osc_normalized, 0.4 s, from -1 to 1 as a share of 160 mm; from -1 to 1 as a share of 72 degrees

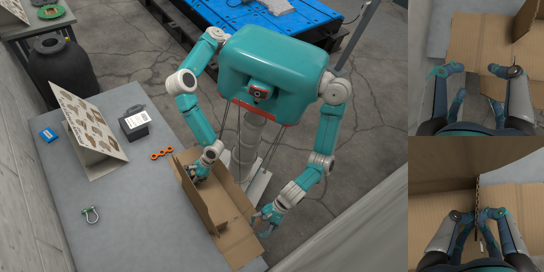R 493 -82 879, 32 -23 -92, -94 -22 -28, 0, tips 0 -6 121, 10 0 115, 0 7 122, -9 0 117. L 539 259 899, 49 -20 -85, 29 -88 38, 59, tips 0 36 123, 36 0 123, 0 -36 123, -36 0 123. Base. Camera 965 198 1953, -53 -28 -80, -52 85 5

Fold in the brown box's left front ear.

[0.000, 0.000, 0.000, 0.000, 0.000, 0.000, 1.00, 0.000, 0.000, 0.000, 0.000, 0.000, 0.000, 0.000, 0.000, 0.000, 0.000, 0.000, 0.000, 0.223, -0.183, 0.133, 0.000, 0.000, 0.000, 0.06, 0.000, 0.000, 0.000, 0.000, 0.000, 0.000, 0.000, 0.000, 0.000, 0.000, 0.000, 0.000, 0.000, 0.000, 0.000]
